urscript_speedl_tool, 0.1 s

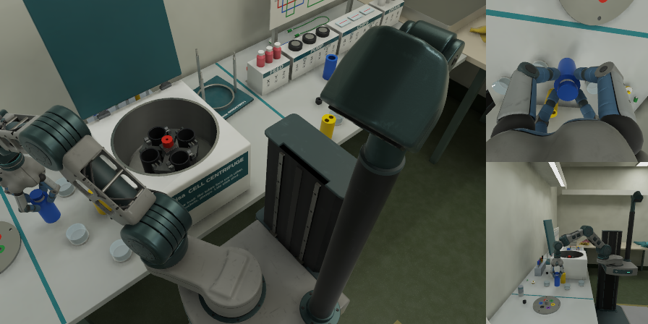R -592 908 626, 0 100 0, 0 0 100, 41, tips 0 -30 156, 30 0 157, 0 30 157, -30 0 156. Base. Camera 1053, -1 77 64, 100 1 0

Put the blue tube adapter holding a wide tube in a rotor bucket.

speedl(in_tool([-0.126, 0.050, -0.182, -0.02, 0.02, 0.05]), a=5)
rq_move(212)
set_thumb([0.000, 0.000, 0.000])
set_index([0.000, 0.000, 0.000])
set_middle([0.000, 0.000, 0.000])
set_ring([0.000, 0.000, 0.000])
set_base([0.000, 0.000, 0.00])
